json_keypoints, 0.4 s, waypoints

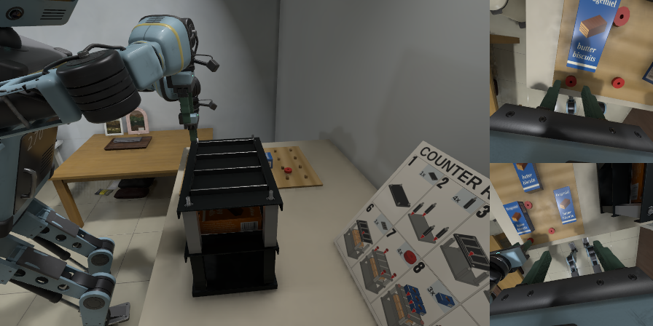R 513 -65 1072, -1 0 -100, -16 -99 0, 81. L 528 138 896, 0 0 -100, -16 -99 0, 41. Base. Camera 495 -812 1307, 21 85 -48, 97 -25 -2
{"right": {"points": [514.1, -64.9, 1192.5, 521.6, -15.5, 1072.3, 505.2, -114.8, 1072.6]}, "left": {"points": [527.6, 137.9, 1015.6, 523.0, 108.5, 895.5, 532.9, 168.2, 895.7]}, "base": [0.0, 0.0, 0.000]}

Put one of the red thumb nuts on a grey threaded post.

{"right": {"points": [518.0, -65.4, 1190.7, 525.1, -15.8, 1070.6, 508.7, -115.1, 1070.8]}, "left": {"points": [531.0, 137.7, 1013.9, 525.9, 108.4, 893.8, 535.8, 168.1, 894.0]}, "base": [-5.8, -0.4, 0.006]}
